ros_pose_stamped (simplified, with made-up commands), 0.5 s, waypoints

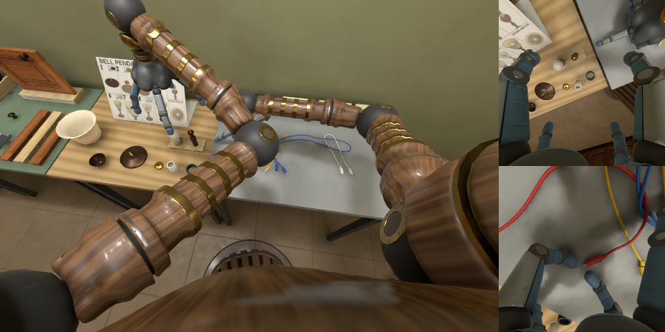R 626 -94 0, 0 2 -100, -93 36 0, 23, tips 0 -22 163, 151 0 152, 0 21 163, -146 0 157. L 657 165 287, 0 0 -100, 0 -100 0, 195, tips 0 110 179, 110 0 179, 0 -110 179, -110 0 179. Base. Camera 102 -14 799, 47 -8 -88, -18 -98 0
right_pose: {position: {x: 0.6259, y: -0.0944, z: 0.0005}, orientation: {x: -0.566, y: 0.825, z: 0.006, w: 0.005}}
right_gripper: {position: 0.0232}
right_thumb: {thumb_x: 0.0000, thumb_y: -0.0218, thumb_z: 0.1627}
right_index: {index_x: 0.1514, index_y: -0.0001, index_z: 0.1522}
right_middle: {middle_x: -0.0004, middle_y: 0.0210, middle_z: 0.1626}
right_ring: {ring_x: -0.1462, ring_y: -0.0003, ring_z: 0.1571}
left_pose: {position: {x: 0.6567, y: 0.1650, z: 0.2873}, orientation: {x: -1.000, y: 0.000, z: 0.001, w: 0.001}}
left_gripper: {position: 0.1954}
left_thumb: {thumb_x: 0.0000, thumb_y: 0.1098, thumb_z: 0.1788}
left_index: {index_x: 0.1097, index_y: 0.0000, index_z: 0.1788}
left_middle: {middle_x: 0.0000, middle_y: -0.1097, middle_z: 0.1788}
left_ring: {ring_x: -0.1098, ring_y: 0.0000, ring_z: 0.1788}
base: {forward: 0.0000, left: 0.0000, turn_left: 0.000}

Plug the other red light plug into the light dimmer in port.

right_pose: {position: {x: 0.6262, y: -0.0931, z: 0.0132}, orientation: {x: -0.570, y: 0.822, z: 0.008, w: 0.007}}
right_gripper: {position: 0.0191}
right_thumb: {thumb_x: 0.0000, thumb_y: -0.0194, thumb_z: 0.1623}
right_index: {index_x: 0.1462, index_y: -0.0001, index_z: 0.1573}
right_middle: {middle_x: -0.0004, middle_y: 0.0191, middle_z: 0.1621}
right_ring: {ring_x: -0.1457, ring_y: -0.0003, ring_z: 0.1580}
left_pose: {position: {x: 0.6570, y: 0.1656, z: 0.2868}, orientation: {x: -1.000, y: 0.000, z: 0.001, w: 0.001}}
base: {forward: 0.0000, left: 0.0001, turn_left: 0.001}
